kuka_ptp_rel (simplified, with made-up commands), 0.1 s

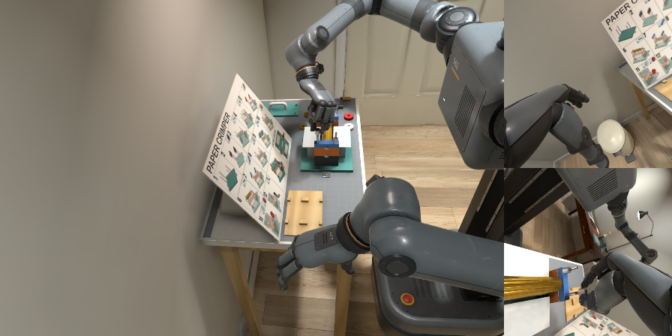R joints 74 73 -64 117 140 -59 -94, 464 -43 955, 21 40 -89, -69 71 16, 2, tips 16 33 123, 25 58 125, 6 45 65, -13 42 58. L joints -25 87 38 105 -92 67 -172, 479 427 998, 0 0 -100, -100 -1 0, 96, tips 17 13 122, 29 -106 123, 6 -107 125, -18 -107 121. Torso joints 567. Base. Camera 481 778 1609, 17 -70 -69, -99 -10 -14

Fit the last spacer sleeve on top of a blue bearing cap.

R: PTP_REL {A1 -0.12, A2 0.09, A3 0.01, A4 0.04, A5 0.00, A6 0.00, A7 -0.12}
R: GRIP(0.4)
